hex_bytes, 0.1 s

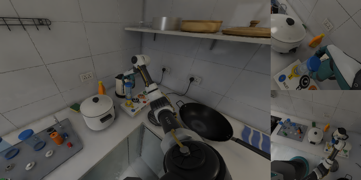R -44 398 633, -1 100 -1, -93 0 36, 50, tips 16 14 124, 23 79 126, 7 79 125, -10 43 56, -22 42 51. Base. Head -45 34. Camera 1465, 1 58 81, 100 -2 0

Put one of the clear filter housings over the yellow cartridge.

7FE7FF8AD800800800A3F800800800800800800800800800800800800800800800800800800800800
